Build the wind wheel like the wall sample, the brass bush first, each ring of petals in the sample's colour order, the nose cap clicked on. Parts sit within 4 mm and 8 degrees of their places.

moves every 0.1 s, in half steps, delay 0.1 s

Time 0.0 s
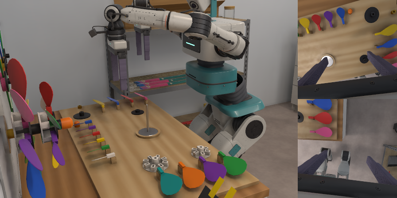C518 R491585665500600500470500595128e488530739 L471590561500600500469500595128e544535547

hold
B500500503
B500500511
B500500522
R501500498 L501500498 B500500532
B500500542
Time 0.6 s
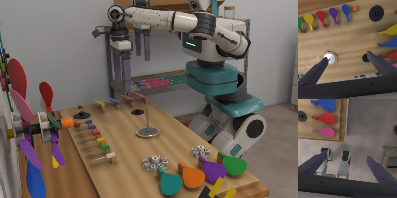C518 R491585660500600500464500593128e484530733 L478590554500600500464500593128e551535545

L503500499 B500500551
B500500559
R501500498 L501500498 B500500566
B500500571
B500500574
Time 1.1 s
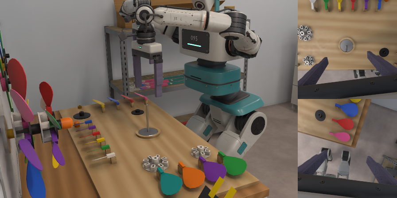C518 R495585638500600500443500582128e470530708 L506590532500600500443500582128e580535540

L502500501 B500500576
B500500578
B500500577
B500500574
B500500570
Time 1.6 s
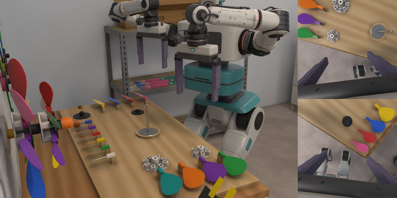C518 R506585613500600500422500562128e462530672 L548590515500600500421500562128e617535544

B500500565
B500500558
B500500550
L498500499 B500500542
B500500532
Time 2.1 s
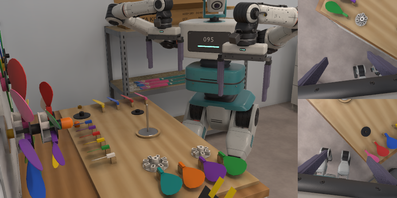C518 R519585597500600500410500544128e463530646 L580590511500600500410500544128e641535554

B500500521
R497500501 L497500501 B500500511
L496500500 B500500506
B500500510
B500500521
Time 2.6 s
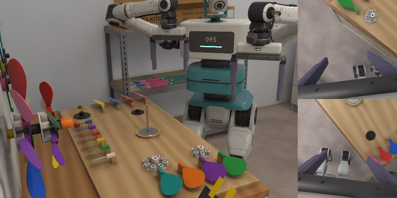C518 R522585594500600500408500539128e464530640 L588590511500600500408500539128e646535557

L504500500 B500500532
B500500542
B500500551
B500500559
R503500499 L502500501 B500500566
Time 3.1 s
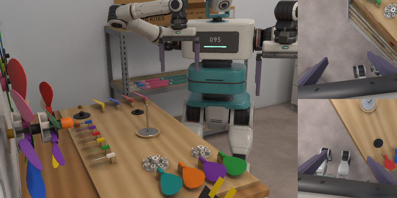C518 R535585584500600500403500523128e470530619 L614590513500600500403500522128e664535569

B500500571
B500500574
B500500577
B500500578
B500500577
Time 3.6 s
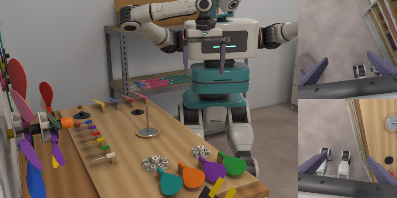C518 R560585573500600500400500494128e487530588 L656590528500600500400500494128e687535596

B500500574
B500500570
B500500565
B500500559
B500500552
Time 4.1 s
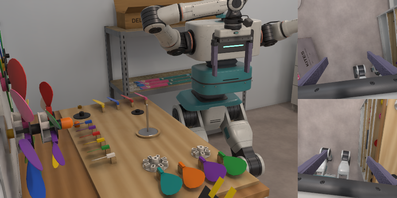C518 R584585570500600500405500468128e510530565 L689590552500600500405500468128e701535625

B500500543
B500500533
R498500499 L498498499 B500500522
L499498497 B500500511
R498500499 L497500497 B502500501
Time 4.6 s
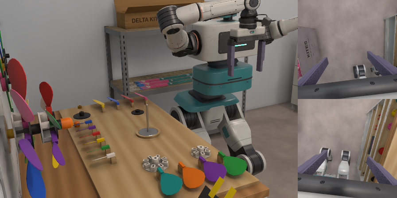C518 R595585570500600500410500457128e521530558 L701590564500600500410500457128e705535638

B510500492
R498500499 B521500484
B532499476
B542499468
L499500497 B550498462
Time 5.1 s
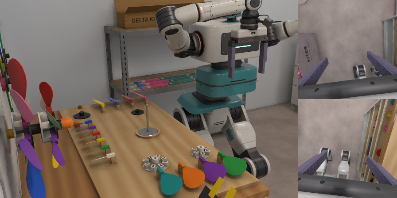C518 R593585558500600500407500464128e519530550 L698590544500600500407500464128e708535617

B556498457
B561497453
B564497450
B565497450
B564497451
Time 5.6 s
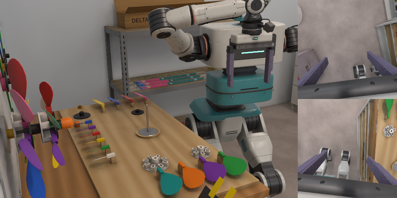C518 R585585526500600500402500482128e511530532 L686590493500600500402500481128e709535563

B561497452
L498500499 B557498455
B551498460
B544498466
L501498503 B535499473
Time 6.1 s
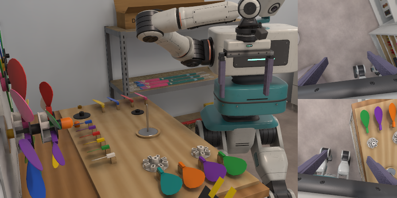C518 R573585499500600500400500498128e501530517 L667590450500600500400500498128e701535516

B525500481
B513500490
L503498503 B504500496
B500500494
B499500485
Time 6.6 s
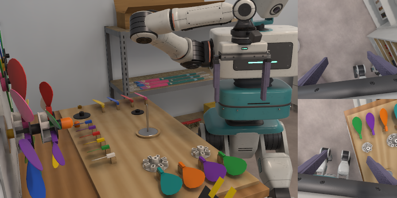C518 R569585494500600500400500502128e498530515 L662590441500600500400500502128e698535505

B500500476
L496500499 B500500468
B500500460
L498500499 B501500452
B501500445
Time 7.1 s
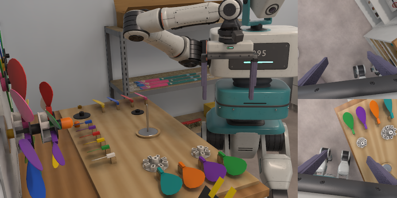C518 R558585499500600500401500516128e490530530 L642590434500600500401500516128e687535492

L498500499 B500500439
R499500502 B500500434
B500500430
B500500426
B500500423
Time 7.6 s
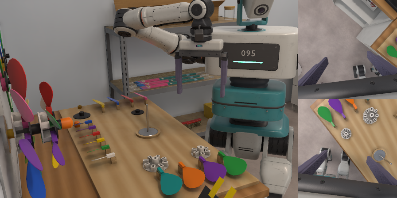C518 R538585513500600500409500541128e481530560 L602590428500600500409500541128e661535473

B500500421
L498500499 B500500420
B500500420
B500500421
B500500423
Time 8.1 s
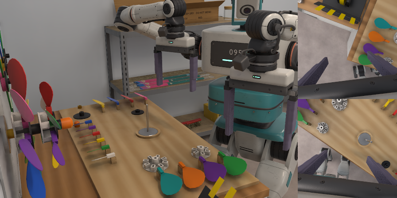C518 R521585536500600500425500567128e480530598 L556590436500600500425500566128e625535461

B500500426
B500500429
B500500434
L502500501 B500500440
B500500446
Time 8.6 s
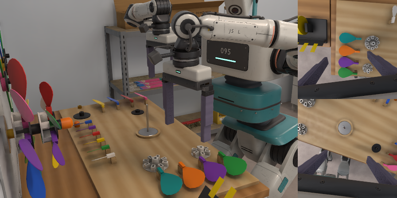C518 R512585559500600500446500584128e489530630 L519590453500600500445500584128e593535459

L501500498 B500500453
L501500498 B500500461
B500500469
B500500477
B500500485
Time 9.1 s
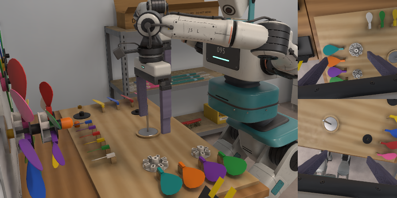C518 R509585572500600500458500591128e497530645 L502590466500600500458500591128e576535461

R499500497 L503500499
hold
L501500498
hold
hold
hold
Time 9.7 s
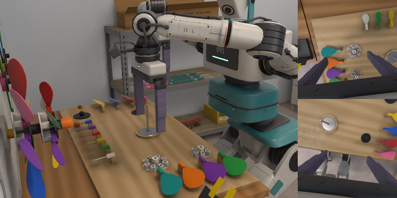C518 R509585572500600500459500591128e498530646 L501590467500600500459500591128e575535461

L499502504
L495506509504502501500
L490512515506506502500e500502500
L487518523507506505500
L484520532511508506500e500502500
L482526538512508507500e502500501
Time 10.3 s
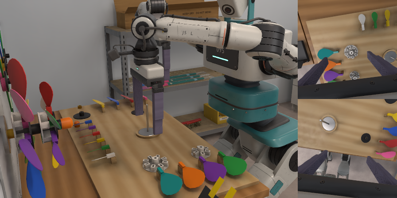C518 R509585572500600500459500591128e498530646 L499593471497600505462495592128e575536461

L479528544516508508500e498502499
L477530551518510509500e498506499
L476534559519510511500e496506499
L474536565521508512500e496508499
L473536567525506514500e496508499
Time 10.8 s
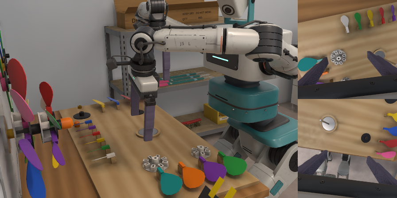C518 R509585573500600500459500591128e498530646 L493601485490597521472477593128e574537461

L473536571527504514500e496508499
L472534569527502514500e496508499
L468534552519502518500e499510497
L460536515503502527500e504504495
L451532471482506538500e512498492
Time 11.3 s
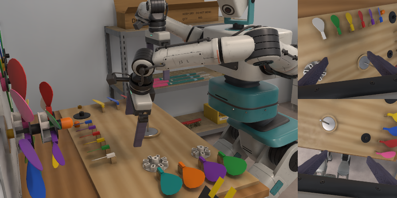C518 R509585573500600500459500591128e498530646 L484612501477588541480455587128e573539461

L445516441464512544500e516494491
L445502437457518546500e518494492
L444486443455524547500e518492492
L446472456456528550500e518492492
L450460475458532550500e520490492
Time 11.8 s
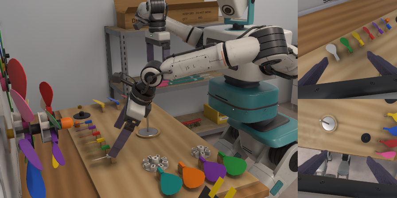C518 R509585572500600500459500591128e498530646 L469613487445582517510486598128e578538458

L456450497458538550500e518494492
L466444517458544550500e521494491
L476442536460548549500e518496492
L484440548461550547500e515498493
L490442554460552545500e510498495
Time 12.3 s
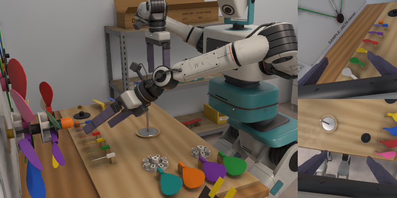C518 R509585572500600500459500591128e498530646 L460598491418554519543537582128e583536456

L498450557459552542500e508500496
L507456562459552540500e505502498
L521468570460552538500
L535482573458556533500
L547496573458558531500e503498499
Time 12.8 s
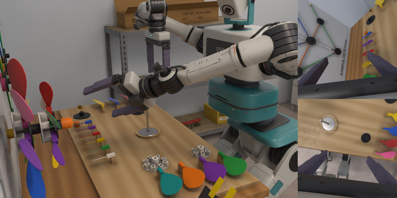C518 R509585573500600500459500591128e498530646 L462587509417534545551580533128e584536456

L561512572458558527500e503504497
L572528563457558523500e506504496
L580540553458560521500e503504497
L585548542458560516500e503500499
L582550531461558513500e500502500
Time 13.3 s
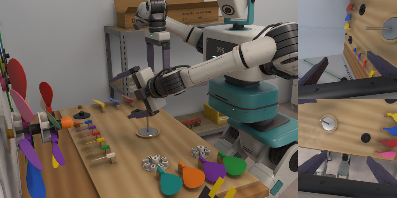C518 R509585573500600500459500591128e498530646 L481593526443541571531591472128e586536455

L573538521465554508500e493504502
L560526512469550503500e489508502
L548518499471544498500e484512503
L539520482468538494500e482516502
L530522466464530493500e484512503
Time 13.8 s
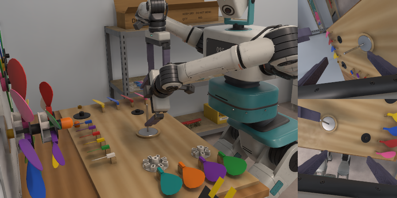C518 R509585573500600500459500591128e498530646 L499602529476563574505577436128e583539455

L523524451462524492500e486510503
L516524440462518492500e486512503
L511520431462512492500e489512502
L506516426462506492500e489512502
L501510423464502493500e490508503
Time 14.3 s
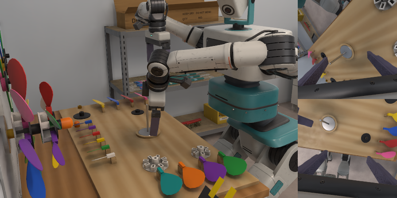C518 R509585572500600500459500591128e498530646 L504607513492587550496549413128e579542456

L499506423467498492500e490510503
L498500427469494493500e490508503
L498498431470492493500e492506504
L499494434472492496500e493508502
L499492440476492495500e495504502
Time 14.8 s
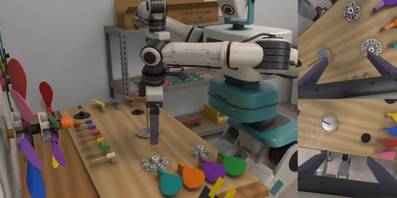C518 R509585573500600500459500591128e498530646 L503608493497598521502521402128e577545456

L501492447480492497500e493506502
L502492454482492497500e496506500
L502492460484492496500e495502502
L500492470488492498500e495502502
L501496479490494498500e497502501
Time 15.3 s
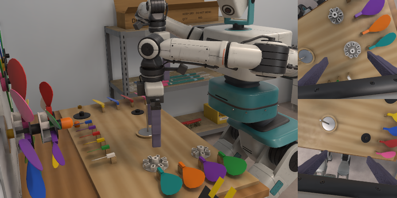C518 R509585572500600500459500591128e498530646 L504606480499600504511504401128e576546457

L501498485e497500501
L500498494e500500500
Le500500500
hold
L500500500
hold
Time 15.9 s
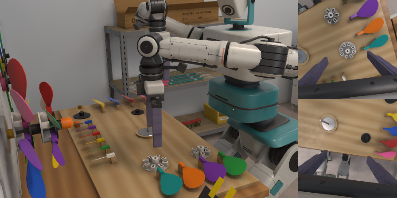C518 R509585573500600500459500591128e498530646 L504605477500600500513500401128e576546457

R492500504500502500500 L500506500
R475500510500504500500 L500518500
R450500520499510502460 L500536500498500499460
R417500533499518504460 L500558500498500499460
R393500546499522504460 L500562500500500500460
R381502550499524504460e504518536 L500548500502500501460
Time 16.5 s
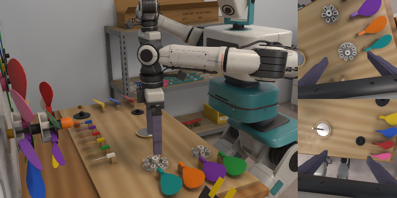C518 R495585578499600499468500595107e498535653 L504615477500600500513500401116e576551455

R379500551500524504460e505512527 L500528500500500500460
R377500550500524506460e501512515 L500512500500500500460
R377502550500524506460e497512507 L499502502500500500470
R379506551500524506460e494510498 L500500500
R377524550500526506463e491514490
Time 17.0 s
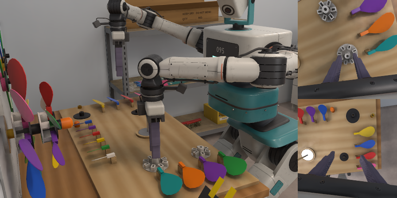C518 R462586592496600499491500600060e498538657 L504620477500600500513500401036e576552455

R377554550500526506500
R377580550502524507500
R377598550502524507500
R388604543502522507500
R409606537502518505500
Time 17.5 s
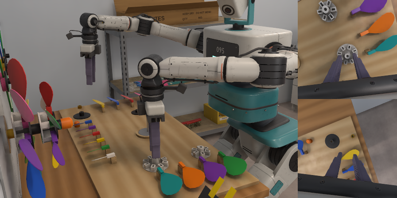C518 R429605606492600501515500599034e492549650 L504620477500600500513500401036e576552455

R438592524500512504500
R467566509
R489538500
hold
R498502499
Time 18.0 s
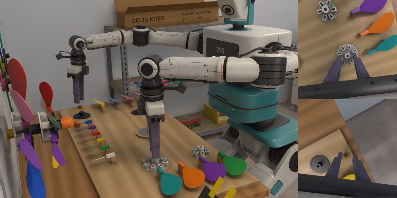C518 R418623611491600502522500598034e490556645 L504620477500600500513500401036e576552455

hold
hold
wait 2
R501500498
hold
hold
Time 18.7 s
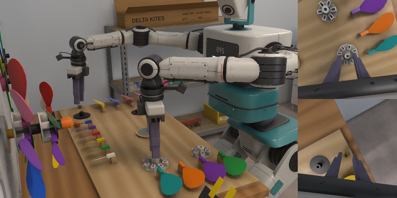C518 R417623610490599502521500598034e490556645 L504620477500600500513500401036e576552455

hold
R501510496500502500500
R503520493
R503524493
R501522498
R500516500
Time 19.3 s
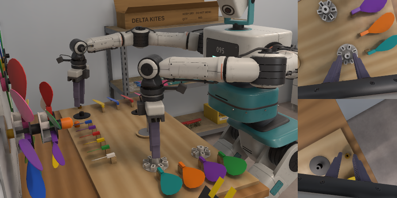C518 R418627609490599502522500597034e490558645 L504620477500600500513500401036e576552455

R500508500501500503500
R500504500
R500500500500500500500
hold
R500500500500500500476
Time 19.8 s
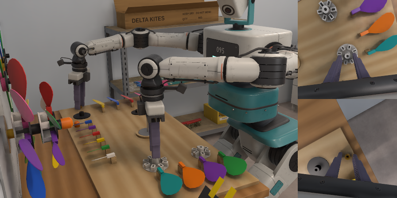C518 R418629609489599503522500597034e490559645 L504620477500600500513500401036e576552455

hold
hold
hold
hold
hold
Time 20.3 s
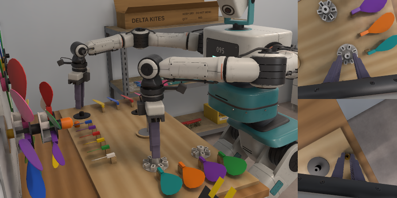C518 R418629609489599503522500597017e490559645 L504620477500600500513500401036e576552455

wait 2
R500484500
R503462499
R514430486
R530408471
R556396446e511444504
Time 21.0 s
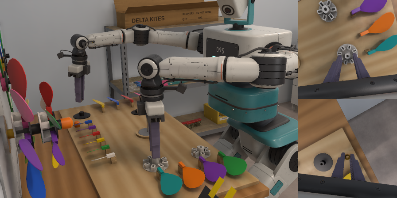C518 R421615606489599503522500597017e491552646 L504620477500600500513500401036e576552455

R579402427e513444500
R592426415e510458495
R596456410e506468485
R597480410
R597496410
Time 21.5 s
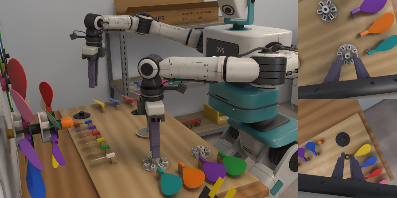C518 R445598584488599503522500597017e493541644 L504620477500600500513500401036e576552455

R596502408
R596502408
R597500410
R596500410
R596500410e507484430
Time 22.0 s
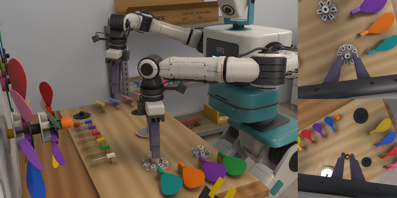C518 R472598559489599503523500597017e493538630 L504620477500600500513500401036e576552455

R595502412e513480424
R590500414
R583500420
R563500440
R540500462
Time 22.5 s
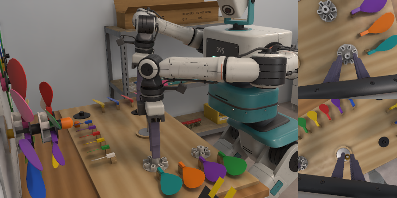C518 R495598537489599503523499597017e498534610 L504620477500600500513500401036e576552455

R519500484
R504500495
hold
hold
hold
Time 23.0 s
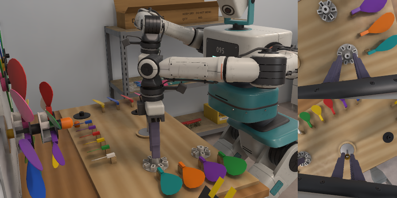C518 R497598535489599503522500597017e498534608 L504620477500600500513500401036e576552455

hold
R499500502
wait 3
R499506502 L500510500
R499510502499500497500 L500518500
R500512500 L501522498
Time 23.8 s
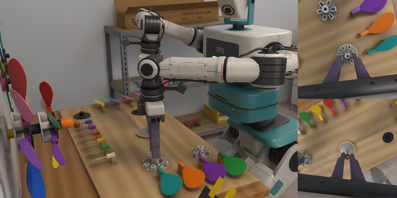C518 R497599535490599503522500597017e498535608 L504622477500600500513500401036e576553455

R500516500 L501520498499500502500
R500532500 L500516500
R500548500 L498510499500500500476
R500558500
R500558500
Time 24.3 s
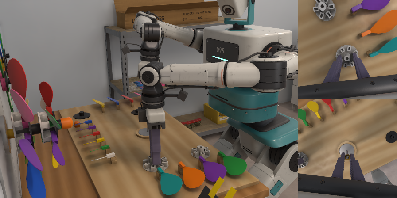C518 R497608535490600502522500597016e496540608 L504626477500600500513500401036e576555455

R502558501
R500556500
R500556500e496520494
R502554501
R500536500
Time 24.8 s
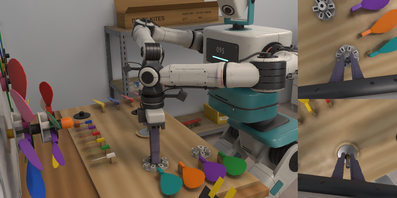C518 R497624535490600502522500597016e494546607 L504626477500600500513500401018e576555455

R500518500500500500520
hold
hold
hold
hold
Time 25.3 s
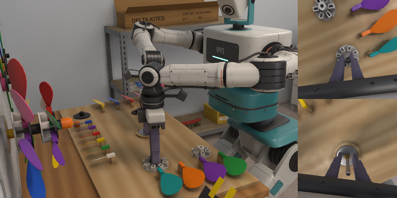C518 R497627535490599502522500597036e494547607 L504626477500600500513500401018e576555455

hold
R500482500
R500460500
R500430500
R500408500 L500498500
R500396500 L502484501
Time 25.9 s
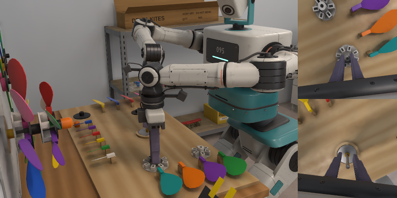C518 R497616535490599502522500597036e495541608 L504626477500600500513500401018e576555455

R499392502 L500466504
R500392511500504500500 L499440515
R499400525501508498486 L495416530500502500500
R497422559500518496500e506460547 L491404563500504500500
R496448590500530496500 L489406592501506498500
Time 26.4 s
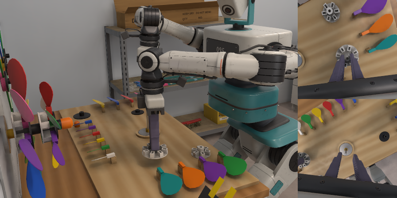C518 R497587539491600502527500596036e499529614 L503610482499600500512500401018e573547458

R495474618498538495500 L488422613499508497500
R495492628496542492500 L486444618500508500500
R493502632496544492500 L485470620500508500500
R493510632498544493500e513520631 L487490621501508498500
R493534632498544493500e522534634 L487500615500508500500e453486564
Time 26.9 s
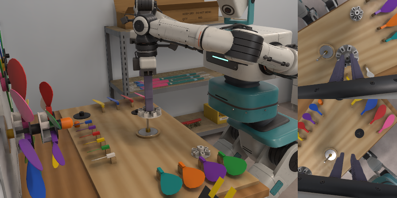C518 R496582572497600500561501580022e499530649 L500594513501600499504499400018e559539474

R493560632496544492500e530556637 L487500604502508501500e460486562
R492586631496544494500e543574636 L490500577502506501500
R494604626496542494500 L495502547
R495608605498534495500 L499500521502502501500
R496600580499526497500
